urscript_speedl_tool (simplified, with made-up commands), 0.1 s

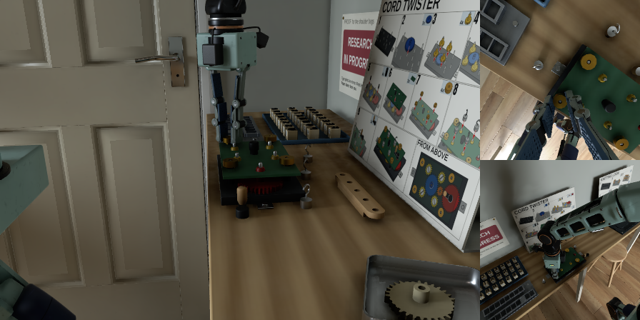R -25 195 802, 0 100 0, 81 0 -59, 22. Base. Camera 261, -1 30 95, 100 2 0

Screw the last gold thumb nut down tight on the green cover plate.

speedl(in_tool([0.000, 0.000, 0.000, 0.03, 0.01, 2.12]), a=5)
rq_move(230)
set_base([0.000, 0.000, 0.00])
